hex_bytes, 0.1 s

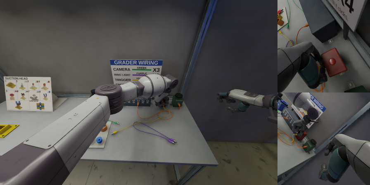R 522 389 421, 2 91 41, -43 -37 83, 16, tips 24 32 133, 25 84 135, 8 54 92. L 222 567 608, 45 89 1, 89 -45 6, 0, tips 22 -44 133, 27 -71 135, 9 -55 79. Base. Camera 1491, 0 57 82, 100 0 0

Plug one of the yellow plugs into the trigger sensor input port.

800800800800800800DBA800800800800800800800800800810804805800800800FFF800800800800800800800800800800800800
